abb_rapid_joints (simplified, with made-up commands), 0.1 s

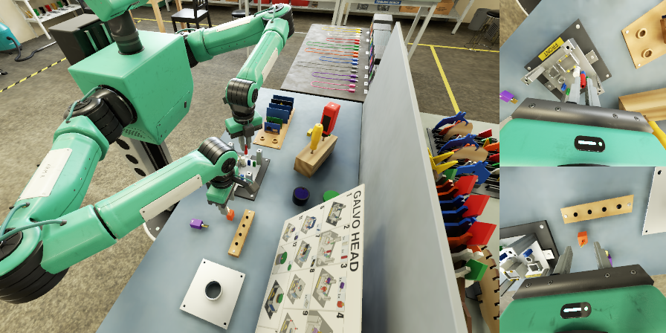R joints 100 61 -100 125 -87 86 -118, 469 -273 81, 0 0 -100, 1 -100 0, 42. L joints 107 12 -100 109 -77 79 -131, 446 -50 111, 0 0 -100, 71 71 0, 11. Torso joints 568. Base. Camera 669 -586 666, -24 61 -75, 94 33 -3
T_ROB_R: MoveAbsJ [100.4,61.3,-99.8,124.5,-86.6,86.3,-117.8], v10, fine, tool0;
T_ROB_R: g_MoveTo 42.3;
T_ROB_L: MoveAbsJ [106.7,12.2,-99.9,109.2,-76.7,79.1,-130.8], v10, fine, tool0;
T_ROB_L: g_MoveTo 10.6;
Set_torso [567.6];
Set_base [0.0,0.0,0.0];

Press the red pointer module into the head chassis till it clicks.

T_ROB_R: MoveAbsJ [100.4,61.2,-99.8,124.5,-86.6,86.3,-117.8], v10, fine, tool0;
T_ROB_L: MoveAbsJ [106.4,5.9,-99.1,104.5,-76.3,79.0,-129.2], v300, fine, tool0;
T_ROB_L: g_MoveTo 0.0;
Set_base [0.0,0.1,0.0];
